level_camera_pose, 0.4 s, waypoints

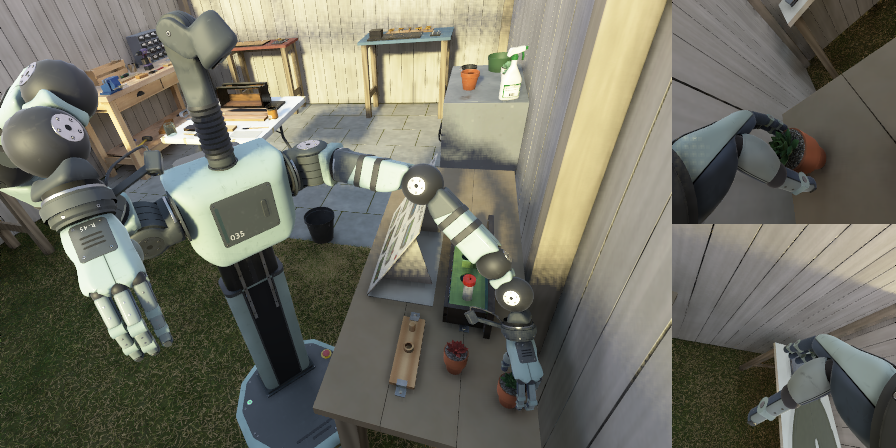R -244 298 270, 0 100 0, 54 0 -84, 81, tips 13 -10 103, 18 89 104, 3 90 105, -11 90 102. L 283 781 415, -1 100 1, -7 -1 100, 71, tips 13 3 104, 20 -81 106, 5 -81 105, -8 -34 55. Base. Camera 1693, -7 60 80, 99 12 0
R439574318500600500554500416081t500500500i500500500m500500500r500500500 L571695354499600501493499600071t500500500i500500500m500500500r500500500 B500500500

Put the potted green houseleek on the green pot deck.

L571697354499600501493499600071t500499500
